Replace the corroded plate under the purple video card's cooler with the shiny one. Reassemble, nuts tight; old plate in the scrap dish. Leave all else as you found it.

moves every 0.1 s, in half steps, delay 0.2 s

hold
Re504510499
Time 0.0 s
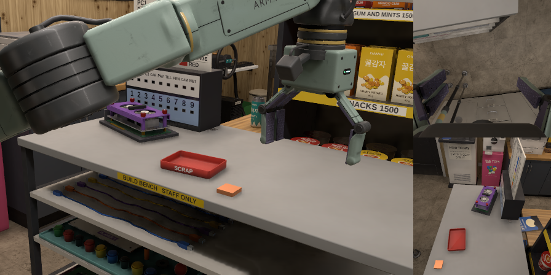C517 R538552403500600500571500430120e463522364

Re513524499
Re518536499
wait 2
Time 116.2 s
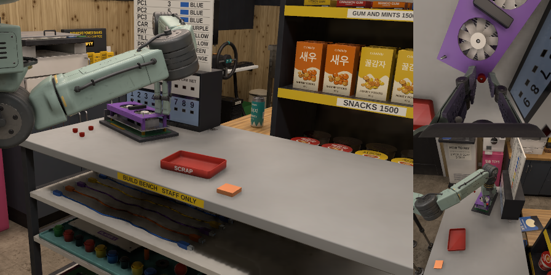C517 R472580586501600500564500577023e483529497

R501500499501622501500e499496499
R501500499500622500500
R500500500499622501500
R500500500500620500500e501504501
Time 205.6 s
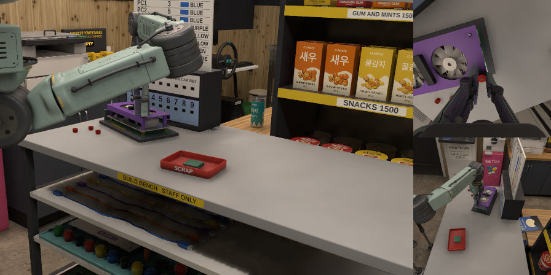C517 R457580574500600500518500402013e485527489

R499500501500622500500e499494499
R500500500500612500510
R500500500501572501509
R500500500500526500500
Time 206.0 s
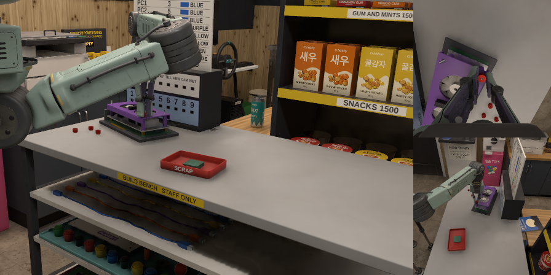C517 R457580574500600500435500424013e485525488

R500500500500504500500
R500500500500492500500
R500500500500450500500
R500500500500404500500
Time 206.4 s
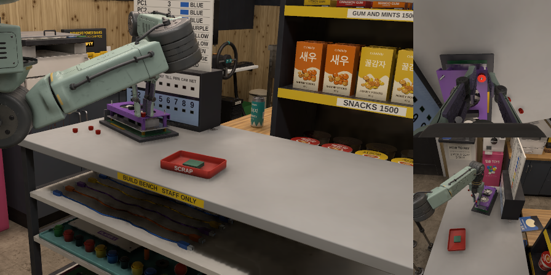C517 R457580574500600500421500439022e485525488

R500500500500382500500e511536506
R501500499500378500500
R500500500500376500500e507528507
R501502501500378500500
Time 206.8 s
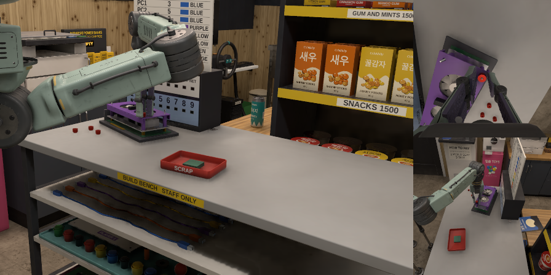C517 R457580574500600500477500403022e487532490

R501500501501376499500
R500502500500378500500e501510504
R500500500499378499500e497488500
R500498500500380497500
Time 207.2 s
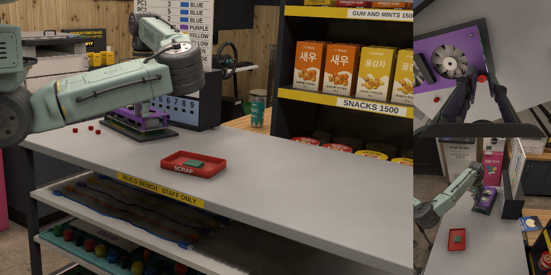C517 R457580574500600501563501422022e488537491

R500500500500380500500e499494499
R501502501500378500500e499494499
R501500501500378500500e501506501
R499500501500378500500e500500500
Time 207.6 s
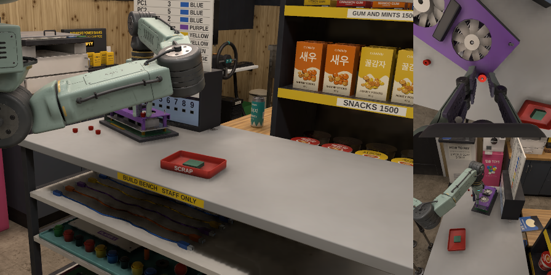C517 R457580574500600500599500511022e488536491

R500500500500378500500e499494499
R500498500500380500500e501508501
R500500500500376500500e500498500
R499502501500378500500e499494499
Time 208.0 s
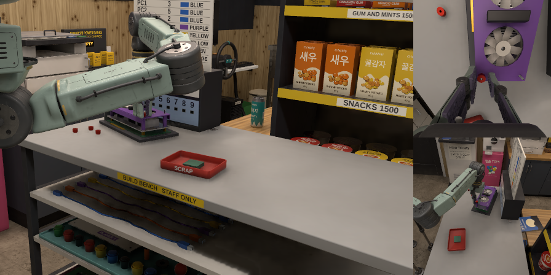C517 R457579574500600500554500584022e488537491

R500500500501378499500e501508501
R500500500500380500500e500498497
R500500500500376500500e500494497
R499498499500378500500e501508501
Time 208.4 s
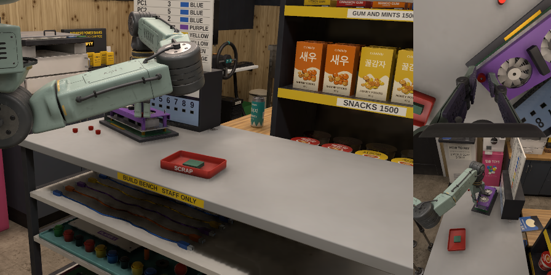C517 R457580574500600500467500595022e488537491

R499500499500378500500e500498497
R500502500500376500500e500496497
R500500500500380500500e501508501
R499500499500384500486
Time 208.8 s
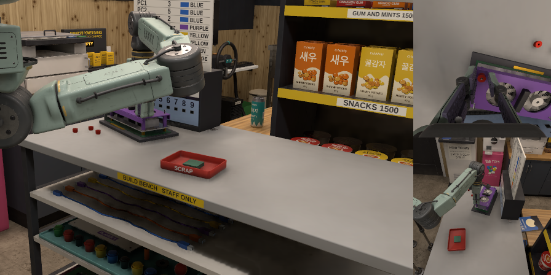C517 R457580574500600500410500544022e488536491

R500500500500428500500
R500500500500474500500
hold
R500500500500500500500
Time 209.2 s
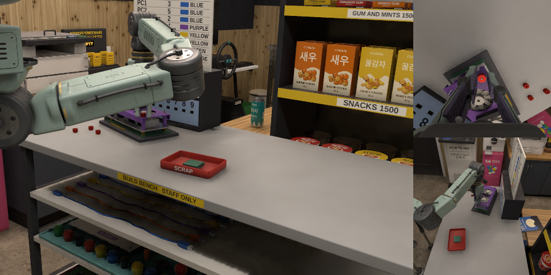C517 R457580574500600500402500479015e488540492

hold
hold
hold
hold
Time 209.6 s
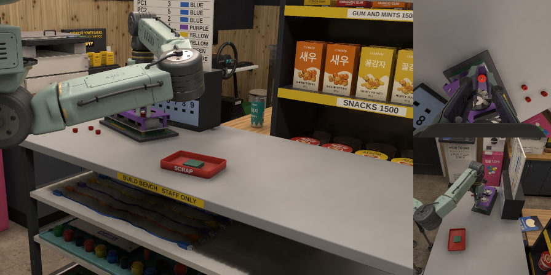C517 R457580574500600500402500479014e488540492

R500500500500550500500e499484493
R500500500500600500500
R500500500500618500500e495468491
R500500500500620500500
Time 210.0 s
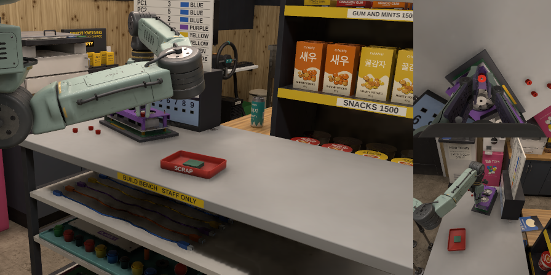C517 R457580574500600500401500514014e488537491

R500500500500622500500e493468493
R500500500500622500500
R500500500500622500500e490466493
R500500500500620500500e488462492
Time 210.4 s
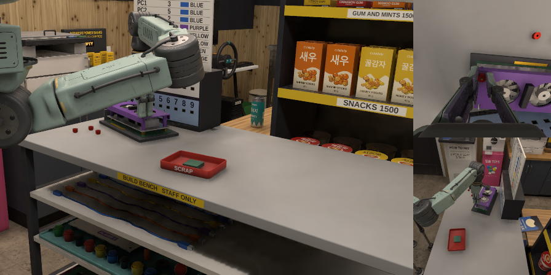C517 R457580574500600500460500591014e487531490

R500500500500620500500e494484497
R500500500500622500500
R500500500500622500500e500500500
R500500500500622500500e501504501
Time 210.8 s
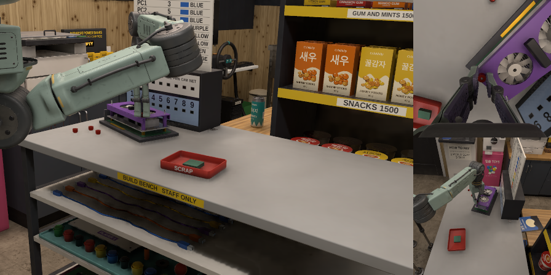C517 R457580574500600500547500589014e485526489

R500500500500620500500
R500500500500624500500e503504500
R500500500501624501500
R500500500501624501500e501504499
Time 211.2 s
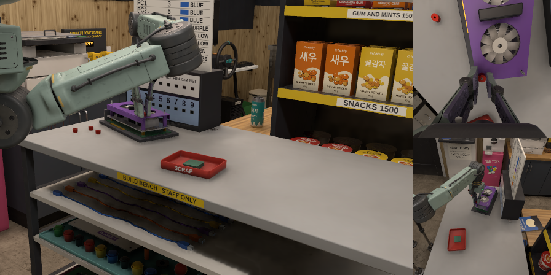C517 R457580574500600500595500531014e485526489

R500500500500622500500
R500500500499622501500e500502500
R500500500500622500500e503504500
R500500500500624500500e503508500
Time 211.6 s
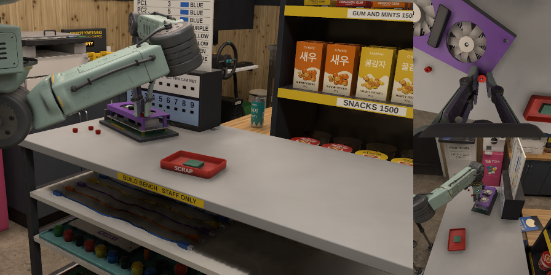C517 R457580574500600500583500445013e485526489

R500500500500624500500e501504499
R500500500501622501500
R499500501500626500500e501502499
R499500501500622500500
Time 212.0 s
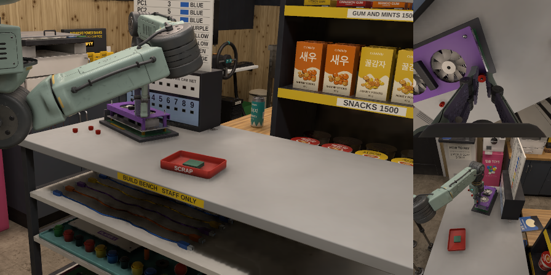C517 R457580574500600500508500400013e485526488

R501500501500622500500
R501500501500618500500e488464492
R500500500500574500500
hold
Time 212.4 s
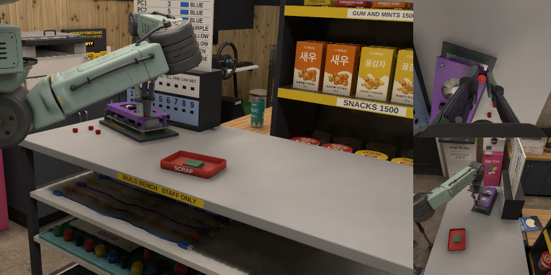C517 R457580574500600500428500430014e484523488

hold
hold
R500500500500502500515
hold
hold
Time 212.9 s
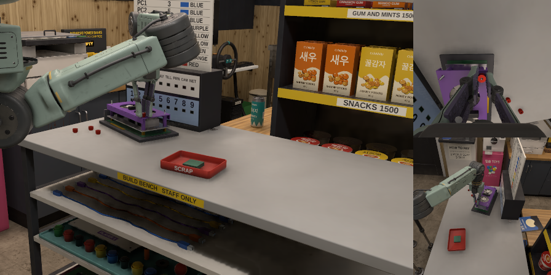C517 R457580574500600500421500439013e483522488

hold
hold
hold
R500492500500474500500
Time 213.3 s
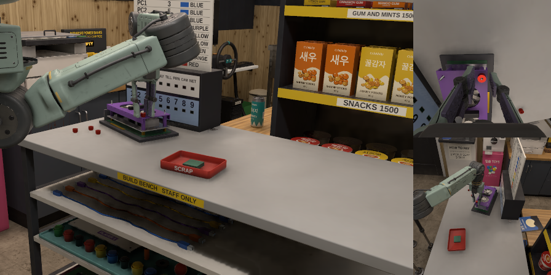C517 R457580574500600500420500440028e483522488

R500478500500430500500
R486468508500400500500e502516514
R461462520500394500503e493508534
R434470532500396500500e484508556
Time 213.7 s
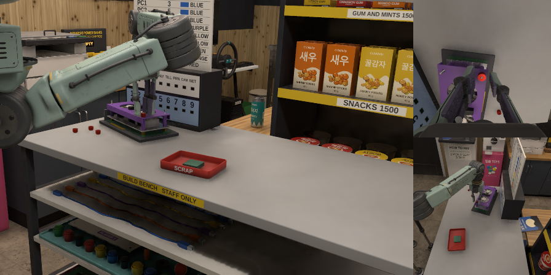C517 R456577574500600500445500417028e484524489

R415486541500398500500e476514571
R404498546500396500500e469520584
R399500548500396500500e463520584
R399502548501396499500e458520583
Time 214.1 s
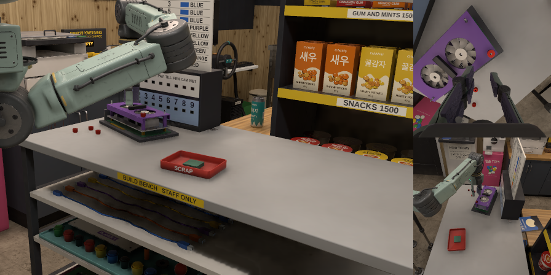C517 R439572583500600500527500404031e479527503

R405504545501398499500e455520578
R417518540500398500500e458528569
R435538530501398501500e470536553
R458564520501398501500e488550534
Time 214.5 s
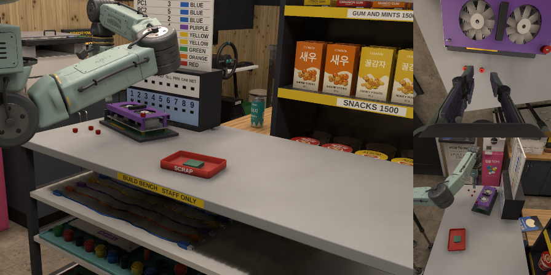C517 R421572591501600500582499442031e470532521

R480586511501400501500e502558517
R493578504500420500500
R500538500500460500500
hold
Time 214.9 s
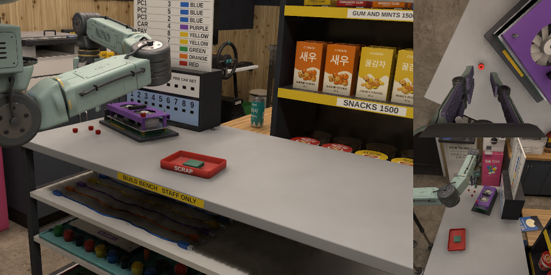C517 R413589595500600499599500517031e469543526

hold
R500500500
R500508500
R499524501
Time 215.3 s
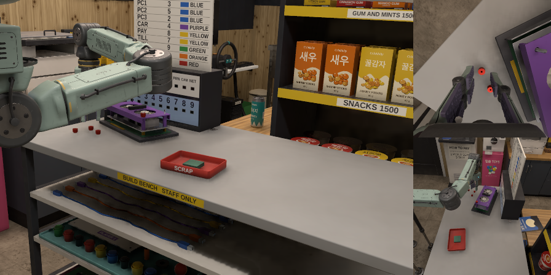C517 R413590595500600500598500522031e469543526

R499532501
R500530500
R500522500500500500477
R500512500
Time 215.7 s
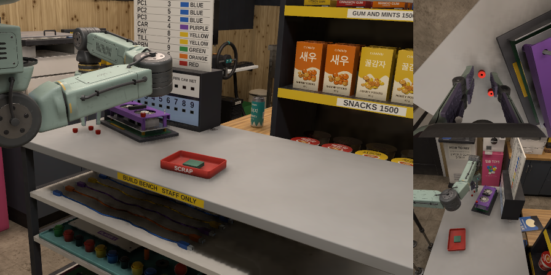C517 R413595595500600499598500522031e469547526

hold
hold
hold
hold
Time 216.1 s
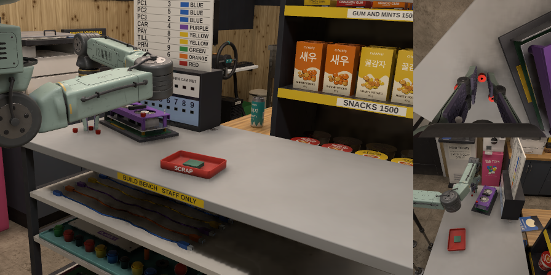C517 R413597595500600500598500522014e470548526

hold
R500462500500456500500e497482500
R500424500501410501500e493466501
R501406501503390500500e489448500
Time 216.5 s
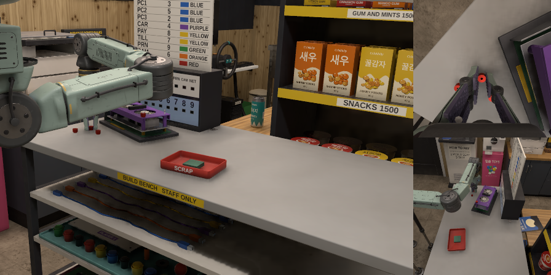C517 R413594595500600499594500533013e469546526

R503414503501390499500e486440497
R511422512499388499500e483448499
R519438520499386499500e482454501
R534460537500388500500e484478507
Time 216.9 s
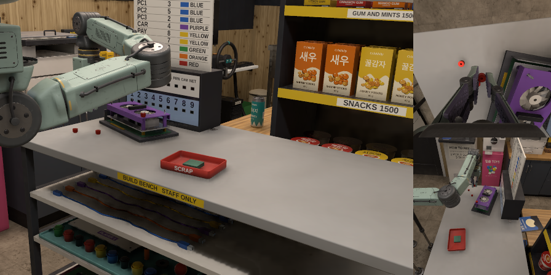C517 R414575596500600500540500592013e467535526

R546476550500390500500e484502515
R556490560500390500500e481516523
R557500561501394499500e478516526
R560502561503396500500e477510525
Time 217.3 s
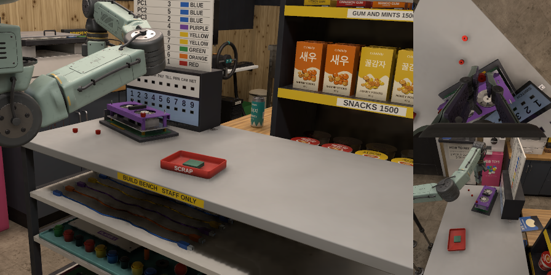C517 R423569606499600499461501592013e463534529

R559502560503398500500e471504524
R556504560503400497500e464504528
R553508557503398497500e459504530
R541510544503418497500e468500522
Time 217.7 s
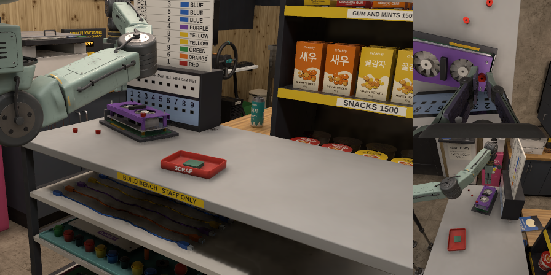C517 R436569619499600499409500541013e456535535

R520506522501458499500e483502511
hold
R500500500501500499500
hold
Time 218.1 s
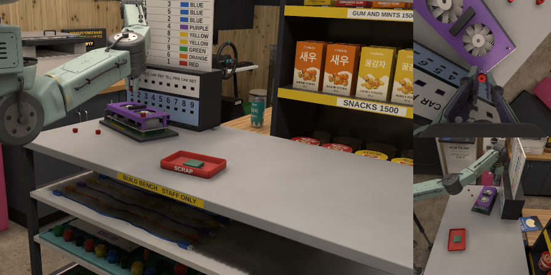C517 R441570624500600499400500505013e451535539

hold
R500516500500498500500
R500530500500494500500
R500528500
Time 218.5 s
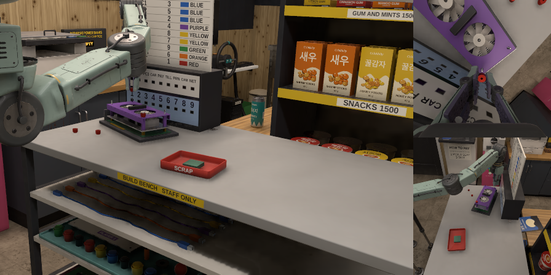C517 R441571624500600500400500504013e452536538

R500518500
R500512500
R500512500
R500510500
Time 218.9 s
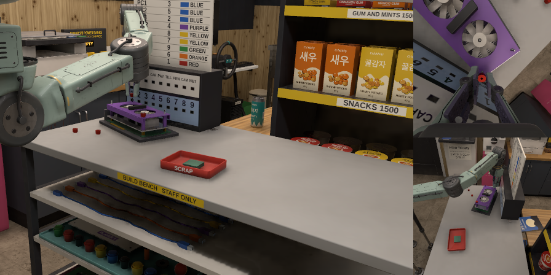C517 R441576624500600500400500502013e453539538

R500510500
R500510500
R500510500
R500506500
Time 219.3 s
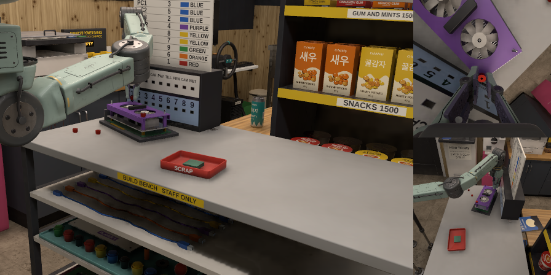C517 R441578624500600500400500502013e454540538

hold
hold
R501502501500550500500e500496497
R501502501501600501500
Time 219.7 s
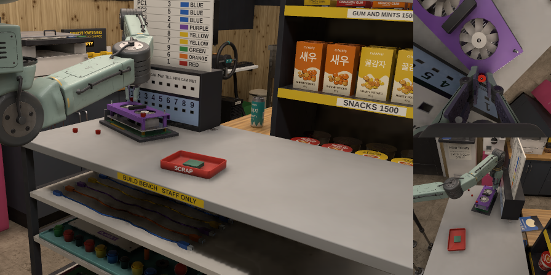C517 R441579624500600500400500502013e454540538

R501502501503618500500
R500502500504622499500e509496492
R500502500504624499500
R501502501506622500500
